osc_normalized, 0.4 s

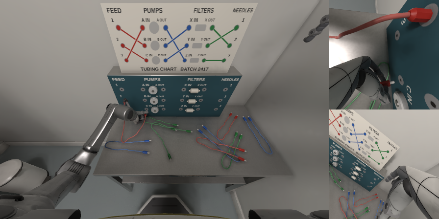R 412 -384 611, 0 0 -100, 100 0 0, 73, tips 9 -10 133, 17 112 134, 7 47 80, -11 44 71. L 662 132 86, 61 -69 -39, -1 -50 87, 2, tips 17 -37 122, 20 -62 123, 7 -49 67, -11 -46 61. Base. Head 0 46. Camera 135 -1 686, 69 0 -72, 0 -100 0

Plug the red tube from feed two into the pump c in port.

[-0.003, 0.000, 0.001, 0.000, 0.000, 0.000, -0.43, 0.000, 0.000, 0.000, 0.000, 0.000, 0.000, 0.000, 0.000, 0.000, 0.000, 0.000, 0.000, 0.031, -0.001, 0.000, -0.001, -0.004, 0.007, 1.00, -0.009, 0.066, 0.041, -0.012, -0.061, 0.049, 0.000, 0.000, 0.000, 0.000, -0.003, -0.007, 0.000, 0.000, 0.000, 0.000, 0.000]
